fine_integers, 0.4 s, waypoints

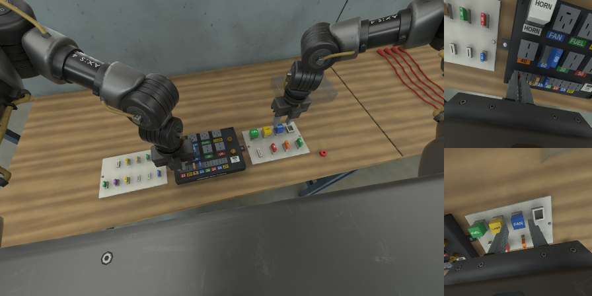R 475 -296 70, 0 0 -100, 7 -100 0, 42. L 358 86 69, 0 0 -100, 6 -100 0, 4. Base. Camera 114 -11 603, 47 -8 -88, -16 -99 0
47472,-29627,6957,-31387,-1040,-45,4170,35752,8608,6917,-31372,-977,34,410,0,0,0

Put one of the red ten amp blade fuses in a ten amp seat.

47479,-29622,6955,-31447,-906,43,4170,35771,8621,5350,-31366,-1014,50,10,-1,0,8
